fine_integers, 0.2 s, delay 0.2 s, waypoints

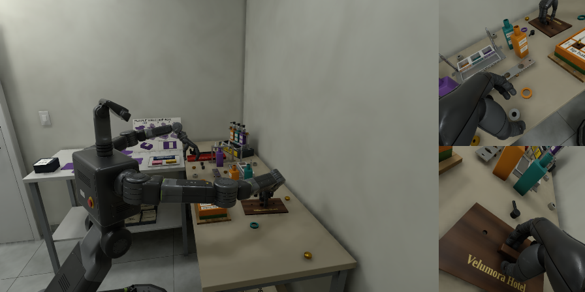R 630 -400 25, 0 0 -100, 67 75 0, 29, tips 15 25 124, 24 69 125, 6 69 125, -10 41 66, -21 39 60. L 588 142 143, -29 -18 -94, -68 73 7, 50, tips 15 -14 125, 24 -79 125, 6 -79 125, -10 -40 66, -21 -39 60. Base. Camera -337 -991 719, 69 65 -32, 69 -73 0
63008,-40035,2484,-11184,-29342,-56,2928,1510,2471,12446,2388,6886,12537,608,6912,12522,-998,4061,6619,-2126,3887,5978,58773,14198,14331,10406,-25949,869,4979,1541,-1432,12457,2368,-7919,12516,618,-7903,12528,-955,-3999,6601,-2108,-3889,5958,0,0,0

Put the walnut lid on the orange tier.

62956,-40052,2452,-11195,-29363,-42,1250,1520,3315,12448,2391,5980,12544,607,6002,12529,-1007,4094,6623,-2061,3885,5975,58765,14197,14332,10462,-25933,1049,4926,1520,-1412,12458,2365,-7926,12513,623,-7990,12523,-956,-4002,6529,-2085,-3890,5960,0,-38,12
